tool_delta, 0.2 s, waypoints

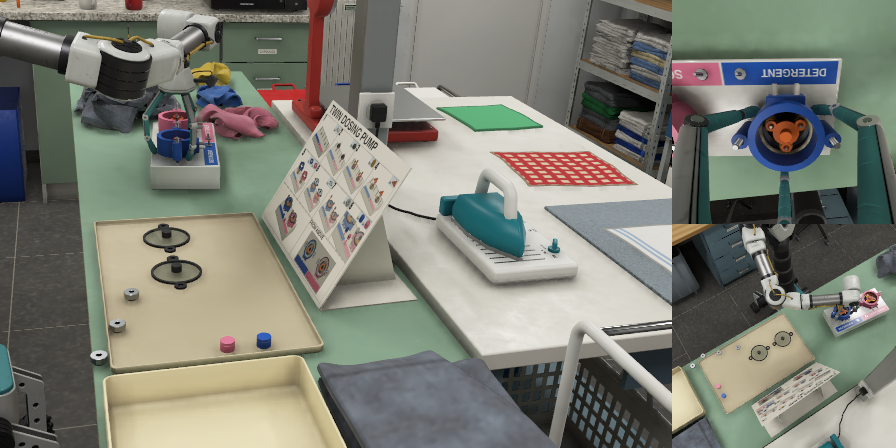R -336 678 1930, 0 100 0, -35 0 -94, 89, tips 0 -48 199, 45 27 199, -45 27 199. Base. Camera 752, 3 40 92, 100 -7 0

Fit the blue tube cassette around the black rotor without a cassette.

R500500500500500500502t500499500i500500500m500500500 B500500500
